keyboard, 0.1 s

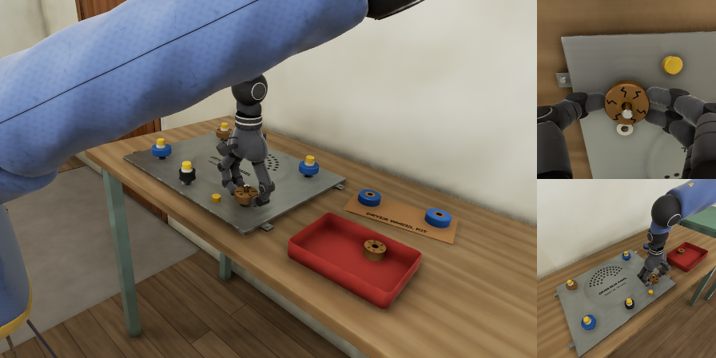R -27 443 791, 1 100 0, -66 0 75, 49, tips 0 -37 166, 15 34 163, -15 35 162. Base. Camera 466, 3 45 89, 100 -6 0

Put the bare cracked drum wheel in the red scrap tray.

> r1 x16 thumb 0 0 -2
